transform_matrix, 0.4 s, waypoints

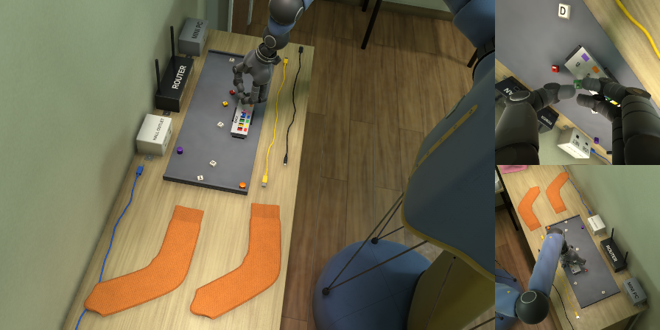R 741 -92 65, 30 5 -95, -83 51 -24, 4, tips 0 -15 159, 15 15 161, -15 9 159. Camera 314 925 1098, 22 -58 -79, -89 -44 8
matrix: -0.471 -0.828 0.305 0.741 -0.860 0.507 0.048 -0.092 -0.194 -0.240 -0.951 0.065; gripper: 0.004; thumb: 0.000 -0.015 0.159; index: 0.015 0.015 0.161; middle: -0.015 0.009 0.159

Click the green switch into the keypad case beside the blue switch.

matrix: 0.077 -0.991 0.108 0.707 -0.997 -0.075 0.018 -0.026 -0.009 -0.109 -0.994 0.056; gripper: 0.000; thumb: 0.000 -0.012 0.157; index: 0.015 0.011 0.159
